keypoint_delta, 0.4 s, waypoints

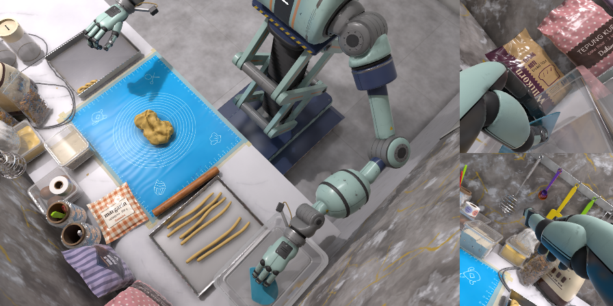R -409 907 701, -37 82 -43, -55 -57 -61, 0, tips 64 95 80, 23 80 105, 5 84 111, -14 78 106. L 80 1006 0, -38 77 -52, 52 64 57, 1, tips 15 -38 123, 21 -54 125, 5 -53 125, -12 -52 122. Camera 1063, 0 94 34, 100 0 0

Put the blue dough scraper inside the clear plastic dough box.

R500500500t500500500i500500500m500500500r500500500 L500500500515517516486481484t500514501i499485500m499484500r500488499
